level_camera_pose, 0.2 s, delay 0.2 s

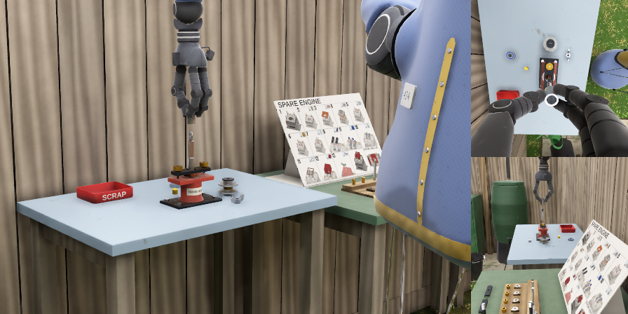R -120 266 2044, 2 100 -2, 64 -3 -77, 12, tips 0 -18 177, 15 16 178, -15 17 178. Base. Camera 1322, 0 19 98, 100 -1 0
R470566761502600498564497423012t500500500i500500500m500500500 B500500500

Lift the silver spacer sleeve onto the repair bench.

R469576751502600498564497423000t500507497i500495499m500493497
